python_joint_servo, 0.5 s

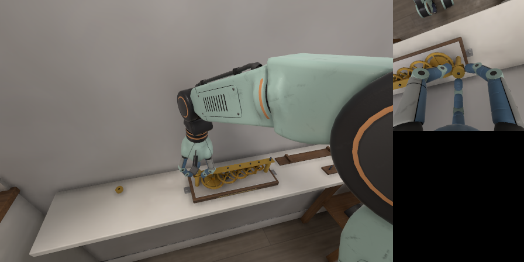R joints -15 5 103 -4 61 -26, 409 107 103, 0 0 -100, 74 68 0, 30, tips 0 -24 147, 20 11 146, -20 11 147. Torso joints 156. Base. Camera 65 190 558, 75 -18 -63, -23 -97 0
arm.servo_j([-0.266, 0.090, 1.805, -0.063, 1.057, -0.450])
arm.gripper.move(0.030)
arm.move_thumb(0.000, -0.024, 0.147)
arm.move_index(0.020, 0.011, 0.146)
arm.move_middle(-0.020, 0.011, 0.147)
torso.move(0.156)
base.move(0.000, 0.000, 0.000)

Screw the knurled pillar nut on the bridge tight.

arm.servo_j([-0.263, 0.088, 1.806, -0.058, 1.055, -1.511])
arm.move_thumb(0.000, -0.023, 0.147)
arm.move_index(0.019, 0.011, 0.146)
arm.move_middle(-0.020, 0.012, 0.147)
